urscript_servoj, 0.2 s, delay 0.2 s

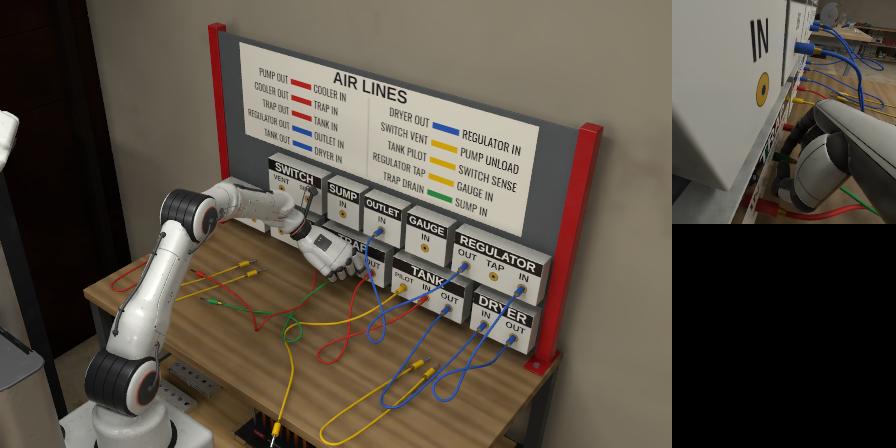R joints -14 44 78 -73 68 129, 820 20 56, 49 -2 -87, -5 -100 -1, 1, tips 23 48 154, 26 77 156, 9 64 89, -14 61 79, -31 59 72. Torso joints 439. Base. Camera -509 -989 1251, 66 53 -53, 62 -78 0
servoj([-0.2486, 0.7627, 1.3594, -1.2683, 1.1794, 2.2469])
rq_move(253)
set_thumb([0.023, 0.048, 0.154])
set_index([0.026, 0.077, 0.156])
set_middle([0.009, 0.064, 0.089])
set_ring([-0.014, 0.061, 0.079])
set_little([-0.031, 0.059, 0.072])
set_torso([0.439])
set_base([0.000, 0.000, 0.0000])

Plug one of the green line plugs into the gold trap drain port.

servoj([-0.2486, 0.7582, 1.3650, -1.2703, 1.1746, 2.2441])
rq_move(249)
set_thumb([0.023, 0.047, 0.154])
set_index([0.026, 0.078, 0.157])
set_ring([-0.014, 0.062, 0.079])
set_little([-0.030, 0.059, 0.072])
